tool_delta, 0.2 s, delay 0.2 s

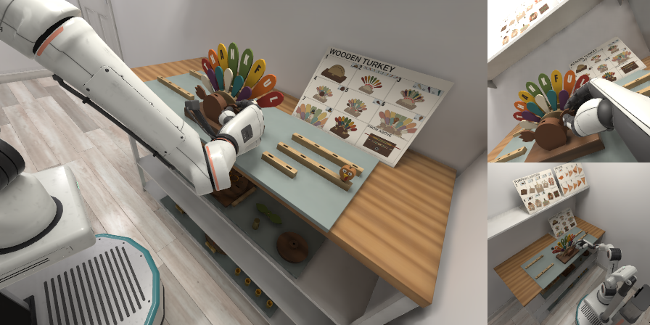R -5 314 597, -33 30 90, 88 -24 40, 12, tips 23 70 172, 30 102 179, 5 103 177, -14 57 94, -30 56 85. Base. Camera 1297, 8 65 76, 99 -12 0

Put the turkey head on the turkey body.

R493532444501492497501t500500500i500500500m500500500r500500500l500500500 B500500500
